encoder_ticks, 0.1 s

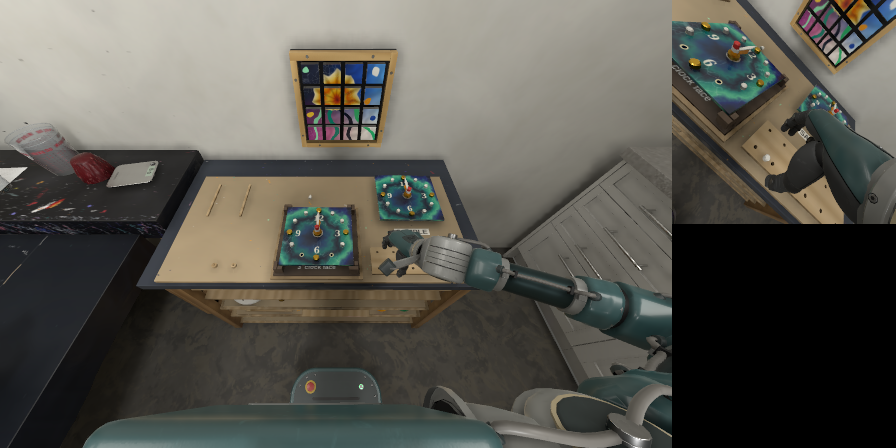R joints 43 69 -73 134 27 -61 62, 411 -163 897, 0 1 -100, 97 23 0, 75, tips 15 4 124, 24 93 125, 6 94 125, -10 40 66, -22 40 59. Torso joints 744. Base. Head 0 54. Camera 125 -5 1456, 59 0 -81, 0 -100 0
2543,2837,1218,3574,2357,1357,2759,75,15,4,124,24,93,125,6,94,125,-10,40,66,-22,40,59,744,0,0,2048,2047,2661

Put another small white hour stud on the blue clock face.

2533,2824,1217,3571,2335,1334,2784,52,15,18,124,24,81,125,6,82,125,-10,40,65,-22,39,59,744,0,0,2048,2048,2662
